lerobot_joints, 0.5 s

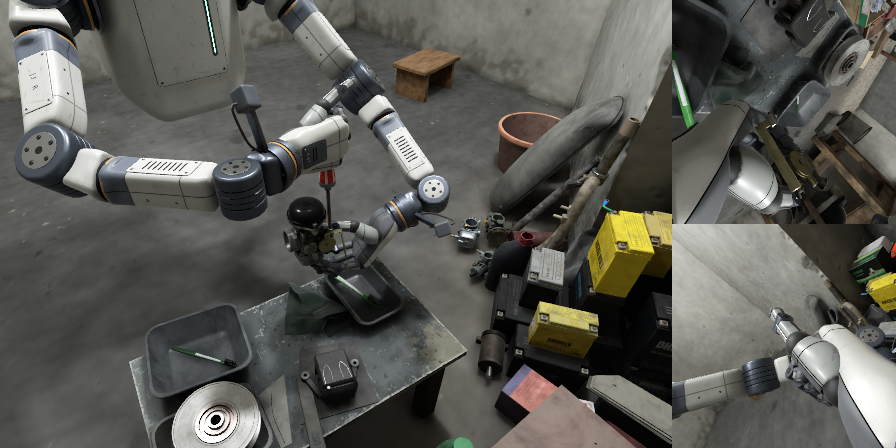R joints 55 17 -61 70 140 -70 2, 363 108 622, -87 49 -6, 49 87 1, 0, tips 67 94 80, 22 42 70, 5 41 71, -11 37 69, -29 45 73. L joints 41 22 -45 35 113 -89 51, 424 63 403, -36 -90 24, -10 30 95, 50, tips 12 -13 124, 23 -70 125, 5 -87 125, -17 -85 121, -26 -74 109. Torso joints 157. Camera 901 -217 916, -64 42 -64, 56 83 -2
{"right_j1.pos": 55.2, "right_j2.pos": 17.0, "right_j3.pos": -61.0, "right_j4.pos": 70.4, "right_j5.pos": 139.7, "right_j6.pos": -69.9, "right_j7.pos": 1.6, "right_grip.pos": 0, "right_thumb_x.pos": 66.7, "right_thumb_y.pos": 94.3, "right_thumb_z.pos": 79.7, "right_index_x.pos": 21.9, "right_index_y.pos": 41.9, "right_index_z.pos": 70.5, "right_middle_x.pos": 4.9, "right_middle_y.pos": 40.8, "right_middle_z.pos": 71.3, "right_ring_x.pos": -11.3, "right_ring_y.pos": 37.1, "right_ring_z.pos": 69.2, "right_little_x.pos": -28.9, "right_little_y.pos": 45.1, "right_little_z.pos": 73.4, "left_j1.pos": 41.1, "left_j2.pos": 22.3, "left_j3.pos": -44.8, "left_j4.pos": 34.6, "left_j5.pos": 113.1, "left_j6.pos": -89.4, "left_j7.pos": 50.6, "left_grip.pos": 52, "left_thumb_x.pos": 12.0, "left_thumb_y.pos": -13.4, "left_thumb_z.pos": 124.4, "left_index_x.pos": 22.6, "left_index_y.pos": -70.1, "left_index_z.pos": 125.0, "left_middle_x.pos": 5.4, "left_middle_y.pos": -86.9, "left_middle_z.pos": 125.3, "left_ring_x.pos": -17.0, "left_ring_y.pos": -84.6, "left_ring_z.pos": 121.2, "left_little_x.pos": -26.2, "left_little_y.pos": -73.8, "left_little_z.pos": 109.1, "t1.pos": 157.3}

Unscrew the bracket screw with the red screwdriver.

{"right_j1.pos": 53.1, "right_j2.pos": 23.7, "right_j3.pos": -62.4, "right_j4.pos": 84.8, "right_j5.pos": 137.1, "right_j6.pos": -50.3, "right_j7.pos": 8.4, "right_grip.pos": 0, "right_thumb_x.pos": 64.2, "right_thumb_y.pos": 95.6, "right_thumb_z.pos": 79.9, "right_index_x.pos": 22.2, "right_index_y.pos": 43.3, "right_index_z.pos": 66.9, "right_middle_x.pos": 5.3, "right_middle_y.pos": 42.2, "right_middle_z.pos": 67.3, "right_ring_x.pos": -11.4, "right_ring_y.pos": 38.2, "right_ring_z.pos": 66.0, "right_little_x.pos": -28.9, "right_little_y.pos": 44.4, "right_little_z.pos": 72.5, "left_j1.pos": 34.6, "left_j2.pos": 27.4, "left_j3.pos": -42.2, "left_j4.pos": 47.3, "left_j5.pos": 114.6, "left_j6.pos": -81.7, "left_j7.pos": 57.4, "left_grip.pos": 37, "left_thumb_x.pos": 15.9, "left_thumb_y.pos": -40.4, "left_thumb_z.pos": 119.7, "left_index_x.pos": 20.3, "left_index_y.pos": -55.5, "left_index_z.pos": 121.1, "left_middle_x.pos": 5.4, "left_middle_y.pos": -69.8, "left_middle_z.pos": 122.1, "left_ring_x.pos": -9.5, "left_ring_y.pos": -76.9, "left_ring_z.pos": 120.2, "left_little_x.pos": -32.7, "left_little_y.pos": -72.1, "left_little_z.pos": 109.2, "t1.pos": 157.3}
